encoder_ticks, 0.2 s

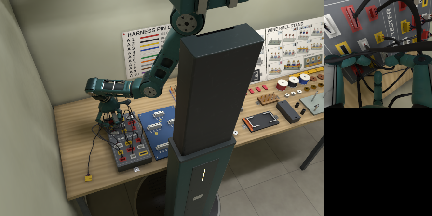R joints -57 14 69 -18 -104 -80, 228 271 844, -41 4 -91, -58 75 30, 33, tips 0 -26 134, 21 12 133, -21 12 133. Torso joints 828. Base. Camera -630 386 1924, 61 -26 -75, -38 -93 2
1396,2211,2832,1847,863,1135,33,0,-26,134,21,12,133,-21,12,133,828,0,0,2048

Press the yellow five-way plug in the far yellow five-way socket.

1397,2211,2832,1848,863,1135,22,0,-21,133,15,8,132,-15,9,132,828,0,0,2048
